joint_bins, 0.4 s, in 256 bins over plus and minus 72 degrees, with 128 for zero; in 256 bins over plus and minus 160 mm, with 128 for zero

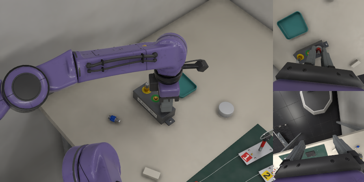R joints 140 26 69 115 105 93 -132, 357 -34 198, 0 0 -100, 0 100 0, 94. L joints 98 8 56 26 -28 -97 -165, 702 203 52, 5 0 -100, -48 -88 -2, 22. Torso joints 639. Camera 220 -324 1021, 36 49 -79, 84 -55 4

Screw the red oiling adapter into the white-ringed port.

128 128 128 128 128 128 128 255 129 125 119 125 138 129 197 59 128
